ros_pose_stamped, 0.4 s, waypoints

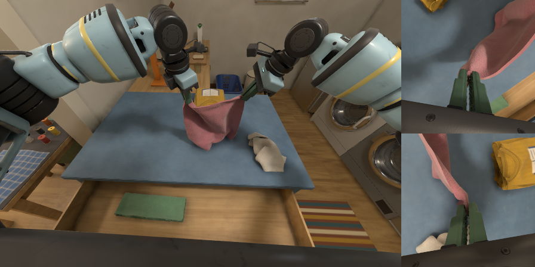R 611 -133 1063, 25 39 -89, 96 4 28, 5. L 582 71 1063, 23 -11 -97, -78 -61 -12, 6. Base. Head 3 48. Camera 182 4 1334, 67 3 -74, 5 -100 0
right_pose: {position: {x: 0.6109, y: -0.1326, z: 1.0632}, orientation: {x: -0.654, y: -0.719, z: -0.233, w: 0.039}}
right_gripper: {position: 0.0051}
left_pose: {position: {x: 0.5820, y: 0.0710, z: 1.0632}, orientation: {x: -0.888, y: 0.442, z: -0.127, w: 0.003}}
left_gripper: {position: 0.0055}
base: {forward: 0.0000, left: 0.0000, turn_left: 0.000}
head: {pan: 0.052, tilt: 0.838}

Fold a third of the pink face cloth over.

right_pose: {position: {x: 0.6316, y: -0.1282, z: 1.0871}, orientation: {x: -0.653, y: -0.712, z: -0.257, w: 0.025}}
right_gripper: {position: 0.0071}
left_pose: {position: {x: 0.6126, y: 0.0808, z: 1.0912}, orientation: {x: -0.819, y: 0.548, z: -0.165, w: 0.039}}
left_gripper: {position: 0.0072}
